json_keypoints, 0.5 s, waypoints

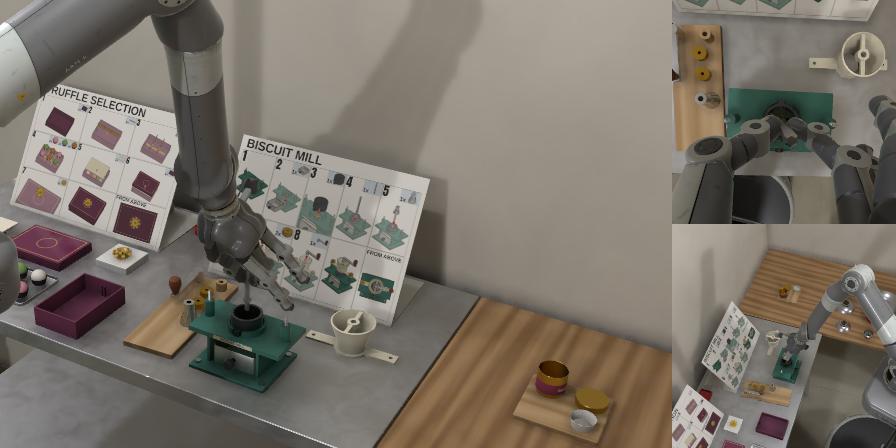R 635 -4 185, 40 8 -91, 25 -97 3, 3, tips 0 -14 175, 30 95 176, 0 12 178, -30 94 176. Base. Camera -401 -1051 1084, 68 56 -47, 66 -75 6
{"arm": {"points": [586.1, -13.1, 294.5, 631.7, 7.3, 184.8, 637.5, -14.9, 185.5], "thumb": [0.0, -14.0, 175.3], "index": [30.3, 94.9, 176.2], "middle": [0.0, 12.3, 177.7], "ring": [-30.3, 94.3, 176.3]}, "base": [0.0, 0.0, 0.000]}

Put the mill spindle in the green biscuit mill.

{"arm": {"points": [585.1, -7.5, 264.5, 632.2, 8.3, 154.8, 636.8, -11.1, 155.8], "thumb": [0.0, -0.4, 169.7], "index": [30.3, 94.8, 176.3], "middle": [0.0, -9.5, 167.7], "ring": [-30.3, 94.1, 176.3]}}
